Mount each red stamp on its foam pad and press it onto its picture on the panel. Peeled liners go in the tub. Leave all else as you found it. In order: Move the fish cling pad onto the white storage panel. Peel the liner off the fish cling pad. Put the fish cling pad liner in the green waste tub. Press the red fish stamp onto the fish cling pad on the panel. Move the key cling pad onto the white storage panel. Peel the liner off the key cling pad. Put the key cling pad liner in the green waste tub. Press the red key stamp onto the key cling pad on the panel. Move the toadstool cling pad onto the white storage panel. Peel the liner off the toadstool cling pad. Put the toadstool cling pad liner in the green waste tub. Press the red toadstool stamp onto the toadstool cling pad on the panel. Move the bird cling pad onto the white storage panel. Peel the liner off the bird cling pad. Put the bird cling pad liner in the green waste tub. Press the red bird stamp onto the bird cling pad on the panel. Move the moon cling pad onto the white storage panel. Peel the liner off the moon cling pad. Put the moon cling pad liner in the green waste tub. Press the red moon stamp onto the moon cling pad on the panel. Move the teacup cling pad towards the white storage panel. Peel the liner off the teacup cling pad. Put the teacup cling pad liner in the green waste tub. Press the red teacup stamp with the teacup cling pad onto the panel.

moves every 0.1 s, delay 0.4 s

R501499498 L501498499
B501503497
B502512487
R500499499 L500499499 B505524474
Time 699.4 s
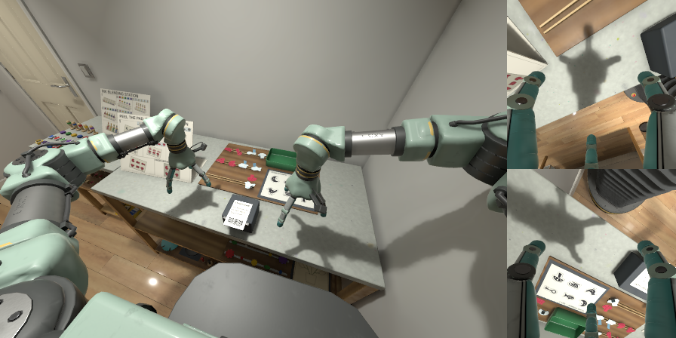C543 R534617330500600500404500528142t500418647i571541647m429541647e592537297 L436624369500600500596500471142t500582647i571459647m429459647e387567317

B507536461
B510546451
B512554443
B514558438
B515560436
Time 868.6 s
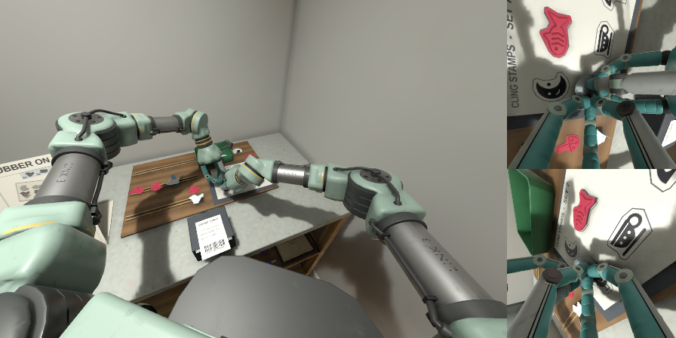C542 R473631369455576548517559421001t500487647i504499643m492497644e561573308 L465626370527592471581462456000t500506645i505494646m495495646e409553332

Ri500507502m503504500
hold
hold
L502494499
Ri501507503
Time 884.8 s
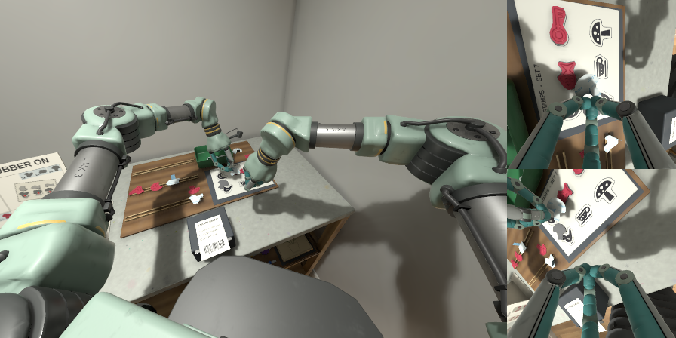C543 R496606343469593520559536428000t500491647i505503645m492501646e578544304 L472619382531592476572461443000t500506646i504495645m494497646e420551335

R502475456502479497500 L463496535500450500500
R502480464501486498500 L462496536501452500500
R501484472501490498500 L463499537501456500500
R501490483 L469509531501464500500
R501495491i499497499 L478519524500473501500
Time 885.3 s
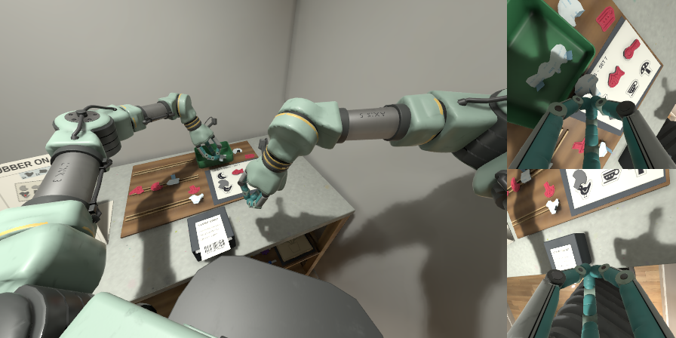C543 R498593320467594511587534466000t500491647i505503645m492501646e585532299 L457616397539592501592461503000t500506646i504495645m494497646e409552331

L488525514500485501500
L495523507t500482489i480514483m523513482
L500515501t500494497i493505495m508505495
Lt500501500i501500500m499500500
L501500498t500502500i502499500m498499500
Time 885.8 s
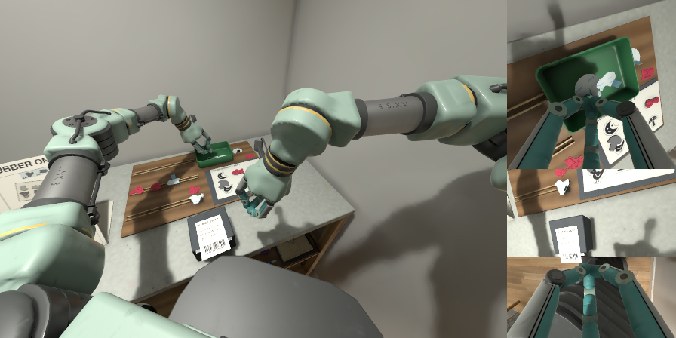C543 R498588311468594509591533476000t500491647i505503645m492501646e586526297 L444620412533592521577461551000t500506646i504495645m494497646e407554331

Lt500503500i502499500m498499500
Lt500503499i503498499m497498499
Rm506500498 Lt500508499i506498500m494497500
Lt500507500i507498501m494497500
hold
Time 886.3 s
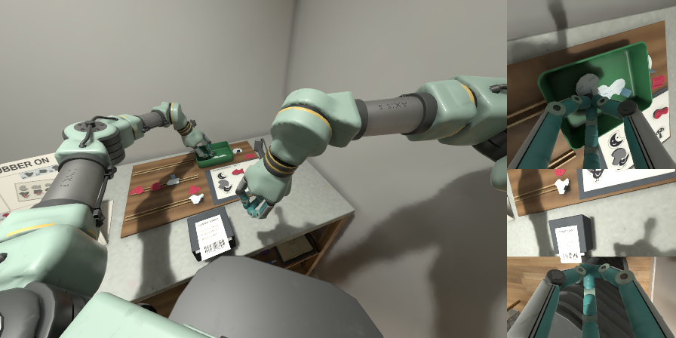C543 R498588311468594509591533476000t500491647i505502645m492501646e586527297 L443625413532592523576461553002t500509647i506493646m492496646e409558331

Lt500501501i504500501m498498501
Ri499498499
hold
hold
L501491498
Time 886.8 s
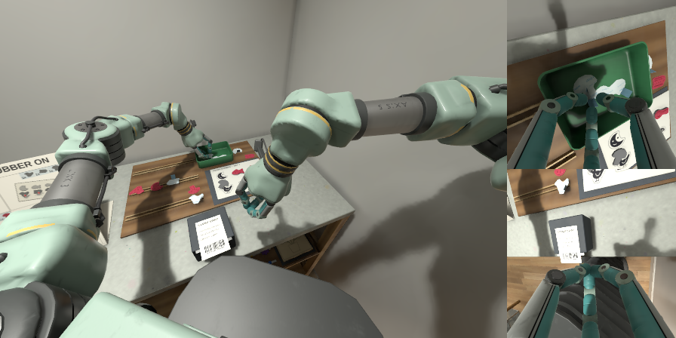C543 R498588311468594509591533476000t500491647i505502645m492501646e586527297 L443625413532592523576461553017t500517646i513491646m486492646e409558331

L501484498t500504500i504498501m497498500
L501477498t500512500i511494501m489494500
L501476496t500519500i516490500m484491500e501486499
L500482488500501501500
L499488477499503503500
L498494464498507506500i504498500
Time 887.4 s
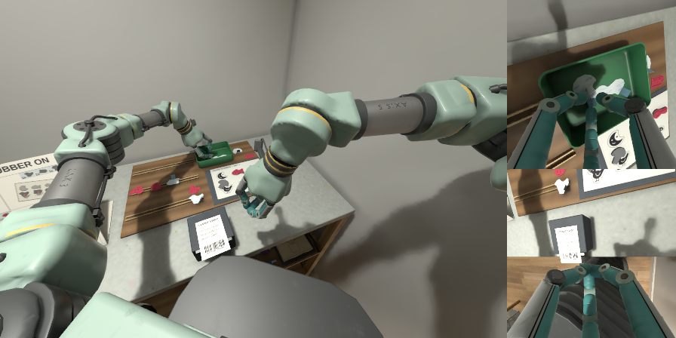C543 R498588311468594509591533476000t500491647i505503644m492501646e586527297 L443623413532592523576461553019t500517647i515492646m485491647e409557331

L497495454498511510500
L497496443496515513500
L497496436494518516500
L497499432492520518500
L496502433491520518500
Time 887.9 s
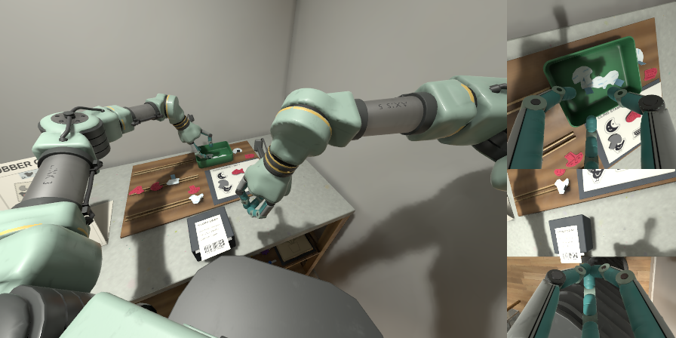C543 R498588311468594509591533476000t500491647i505503644m492501646e586526297 L442617408530593521578464551055t500536647i530482646m470482647e403551328

L496506439492518516500
L496509447493514512500
L498510459494510509500
L498509469495506506500
L500505481
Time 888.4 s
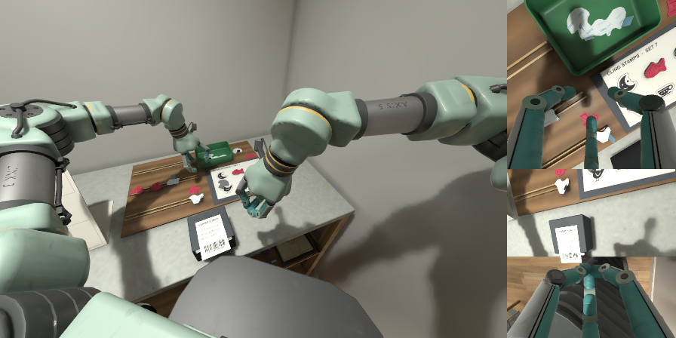C543 R498588311468594509591533476000t500491647i505503644m492501646e586527297 L440617383512599509594485531056t500536647i531482647m469482647e393544321

hold
L501499496
hold
hold
L500506499t500497499i497502499m503502499e503501503
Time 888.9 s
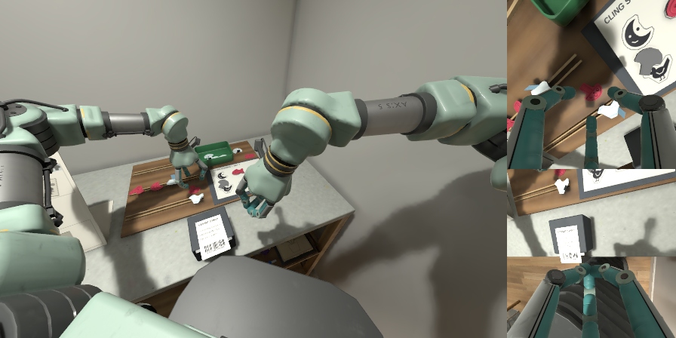C543 R498588311468594509591533476000t500491647i505503644m492501646e586527297 L439621366500600500598500518056t500536647i531482647m469482647e390543318

L499513498t500494498i493504498m508505497e503503503
L498521498t500498499i498501499m503502499
L498523498501499500500t500496499i495503499m505503499
L499521499t500502501i503498501m496498501
L500516498
L501509499500500500500i503498501m496498501
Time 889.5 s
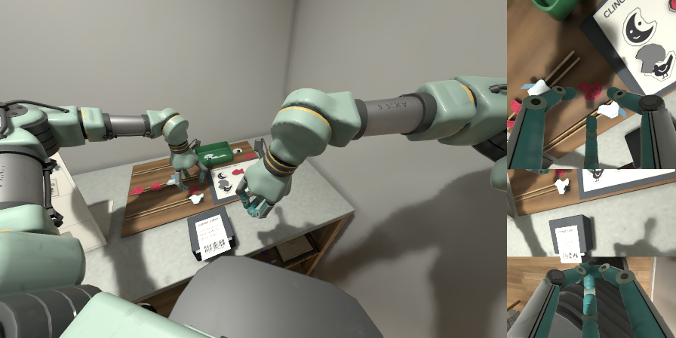C543 R498588311468594509591533476000t500491647i505503644m492501646e586527297 L438623365500600500598500518050t500534646i529484646m472484646e390543318

hold
hold
Lt500497500i497502500m503502500
Lt500496500i496502500m504502500
Lt500496500
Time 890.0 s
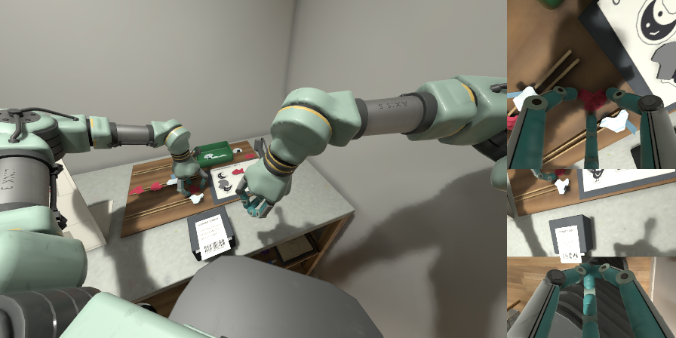C543 R498588311468594509591533476000t500491647i505503644m492501646e586526297 L438631365500600500598500519051t500533646i529483646m471484646e391546319

Lt500496500i496502500m504502500
Lt500496500i497502500m504502500
Lt500496500i497502500
Lt500496500i496502500m504502500
Lt500496500i496502500m504502500
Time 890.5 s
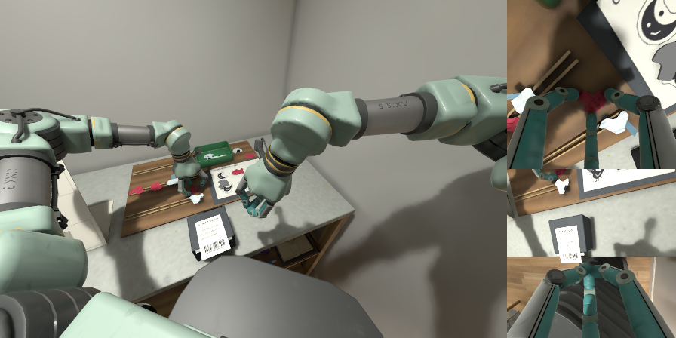C543 R498588311468594509591533476000t500491647i505503644m492501646e586526297 L438632365500600500598500519044t500530646i526485646m474485646e391546319

Lt500496500i499501500m504502500
Lt500496500i501500500m500501500
Lt500499500i497502499m503502499
Lt500496498i493504497m507504497
L500500498t500493496i488507495m511507495
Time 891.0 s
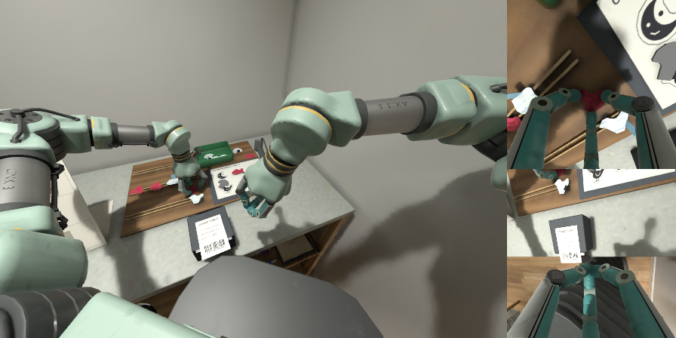C543 R498588311468594509591533476000t500491647i505503644m492501646e586526297 L438632365500600500598500519036t500524646i523487647m477487647e391546319

Lt500492497i487507495m512507495
hold
Lt500491497
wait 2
L500492499500498500500
Ri498498499 L501483499500494500500
L503473499500483500500
L506468499500473500500
L513468501500462500500
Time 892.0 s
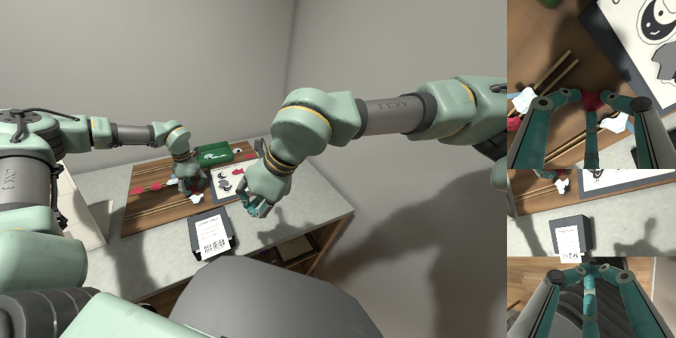C543 R498588311468594509591533476000t500491647i505503644m492501646e586526297 L438631365500600500598500519035t500524647i523487647m478487647e391546319

L519472503500455500500
L525480505500451500500
L528487505500450500500
L529493505500450500500
L529497505500450500500
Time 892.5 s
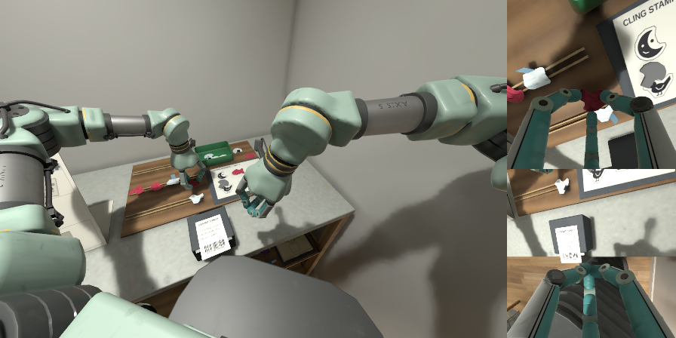C543 R498588311468594509591533476000t500491647i505503644m492501646e586526297 L440621366500600500587500549035t500524647i523487647m477487647e390543318

L529498505500449500500
L530499505500449500500e525501516
L530500505500449500500e526502516
L531501505501450500500
L533503505501451500500
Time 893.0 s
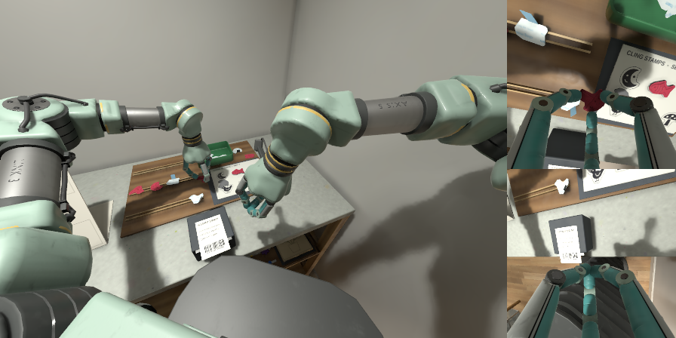C543 R498588311468594509591533476000t500491647i505503644m492501646e586526297 L451617368500600500534500594035t500524647i523487647m477488647e397542323

L534503506501453500500
L532503506500460500500
L528503505500469500500
L519502502500481500500
hold
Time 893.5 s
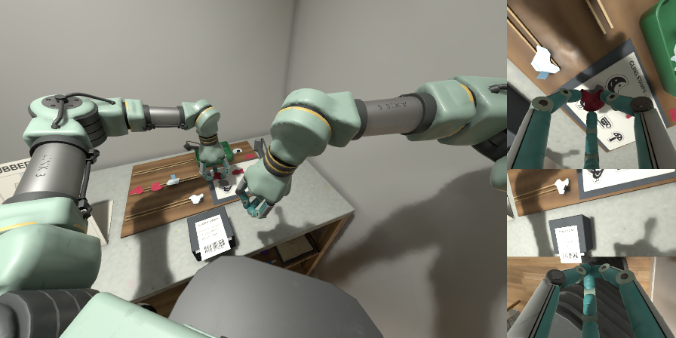C543 R498588311468594509591533476000t500491647i505503644m492501646e586527297 L464619371500600500464500593035t500524647i522487647m477488647e407543329

L503499499
hold
hold
hold
L495500497
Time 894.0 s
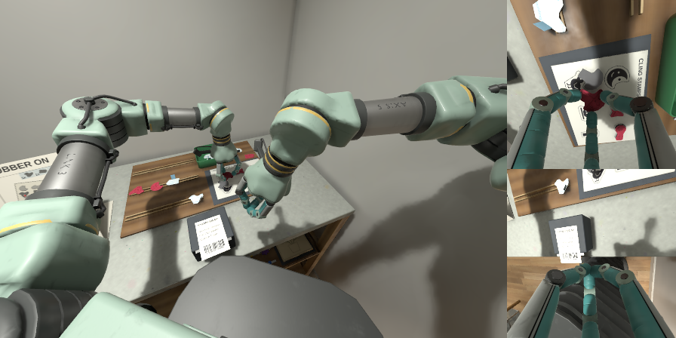C543 R498588311468594509591533476000t500491647i505503644m492501646e585526297 L472620373500600500434500575035t500524647i522487647m477488647e415546333

L490502496
L485508494501499499500
L484513494
L488517495
L493518497
L498516498
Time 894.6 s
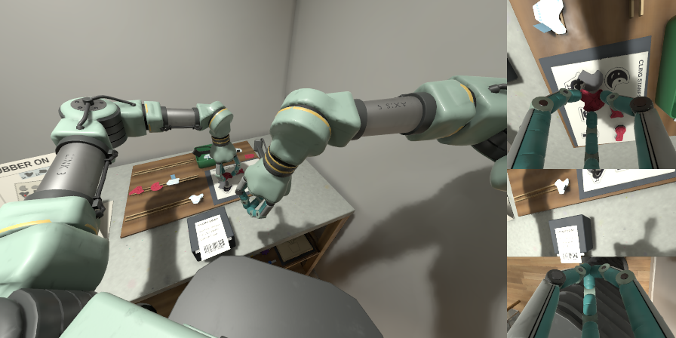C543 R498588311468594509591533476000t500491647i505503644m492501646e585526297 L471620372500600500434500575035t500524647i522487647m477488647e414546333

L500512499
L501508499
L501505499
L501504499
L501503499
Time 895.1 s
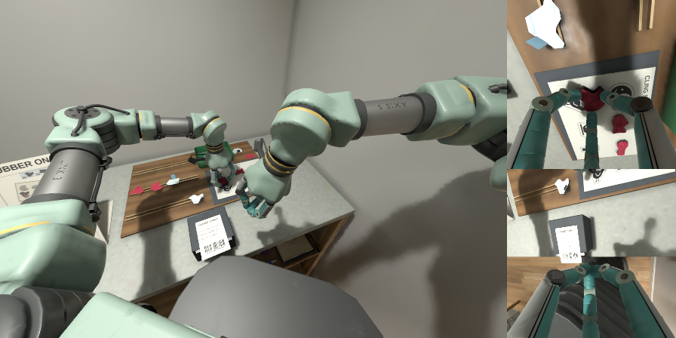C543 R498588311468594509591533476000t500491647i505503644m492501646e586527297 L467627371501600501433500575035t500524647i522487647m477488647e410550332

hold
hold
L500495499500499500500
L501487499500498500500
L504475500500494500500
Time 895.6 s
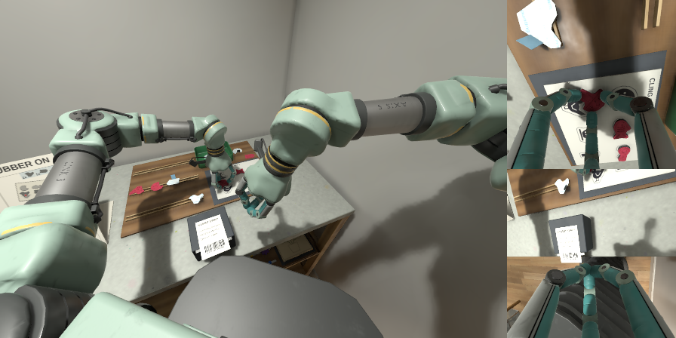C542 R498588311468594509591533476000t500491647i505503644m492501646e586527297 L467630371501600501433500574035t500524647i523487647m477488647e410552332

L511465501500489500500
Rt500505497 L525465505500483500500
R501498498 L541471509500476500500
Rt500505498 L556482514500470500500
L564491517500466501500
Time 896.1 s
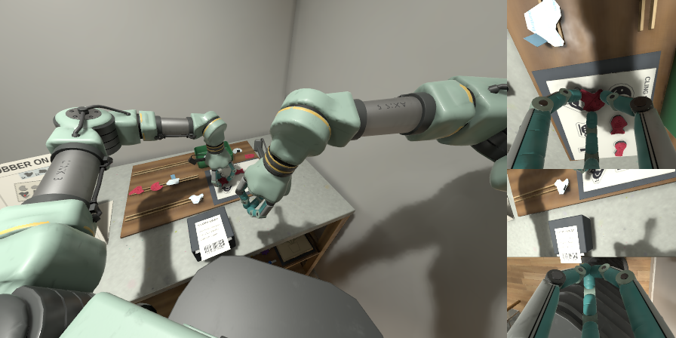C543 R498588311468595508591533476000t500491647i505503644m492501646e586527297 L467626371501600501430500572035t500524647i522487647m477488647e410550331

L566498517499466501500
L563502516499468500500
L556504513500474500500
L548505511501479500500
L538505508501485500500
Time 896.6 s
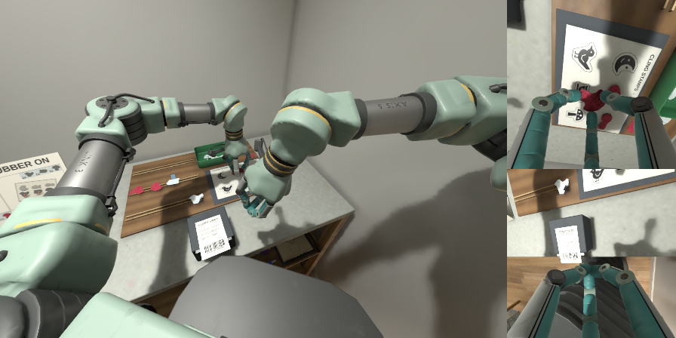C543 R498588311468594509591533476000t500491647i505503644m492501646e586526297 L486617377500600501409500541035t500524647i522487647m477488647e425546337

L529504506501490500500
L517503503
L508501501
hold
hold
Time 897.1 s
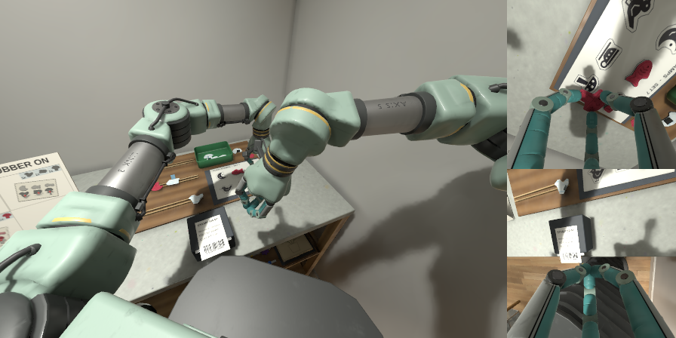C543 R498588311468594509591533476000t500491647i505503645m492501646e585526297 L507619382500600500400500509034t500524647i522487647m477488647e449550340

hold
hold
L496500494
L493502490
L489507486
L489512485501499499500
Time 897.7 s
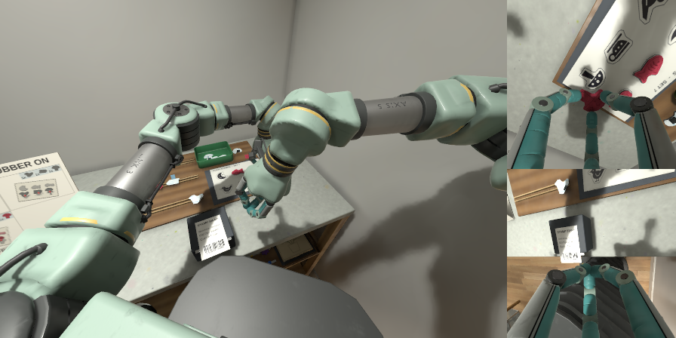C543 R498588311468594509591533476000t500491647i505503645m492501646e585526297 L510620383500600500400500506034t500524647i522487647m477488647e455551340

L491517488
L495518492
Ri499497499 L498516497
L500512498
L501509499
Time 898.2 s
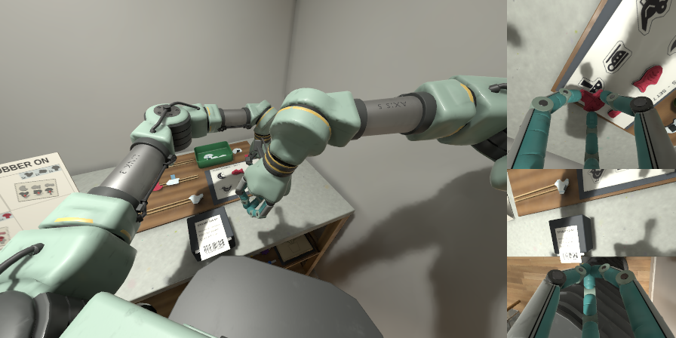C543 R498588311468594509591533476000t500491647i505503645m492501646e585526297 L507623379500600501400500505034t500524647i522487647m477488647e449552340

L501507498
L500506498
L500505499
hold
hold
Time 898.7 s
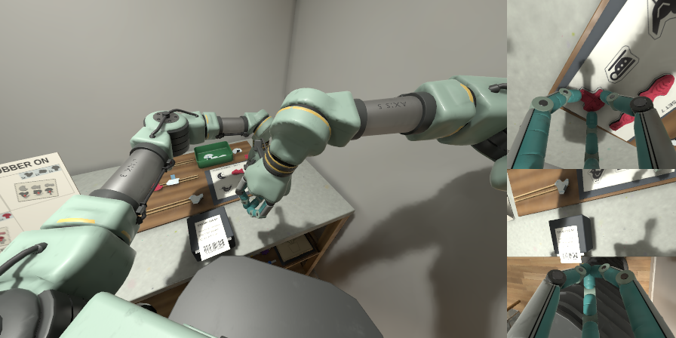C543 R498588311468594509591533476000t500491647i505503645m492501646e585526297 L506629378501600501400500505034t500524647i522487647m477488647e447556340

hold
L500499500
hold
hold
hold
L500498499500500500500
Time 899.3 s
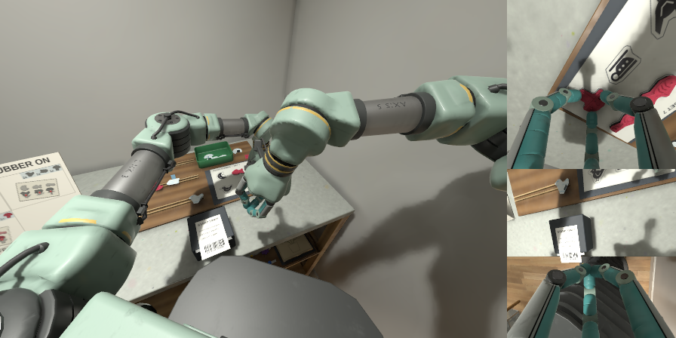C542 R498588311468594509591533476000t500491647i505503645m492501646e585527298 L506630379501600501400501505035t500524647i523487647m477488647e447557341

hold
hold
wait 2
L500500498t500493497i489506495m511506495
L500503498t500499499i495503498m505502498
L500504498t500504499i501499499m499499499
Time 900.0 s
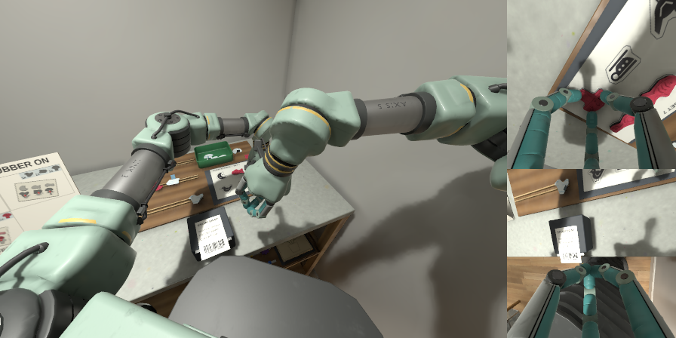C543 R498588311468594509591533476000t500491647i505503645m492501646e585526297 L506630379501600500400501505034t500524647i523487647m477488647e448557340

Lt500506500i503498500m497497500
Lt500506501i504497500
Lt500506502i504497501m496496501
Lt500504501i504498501
Ri499498499 Lt500503500i501499500
L500500498m498498501
Li499501500
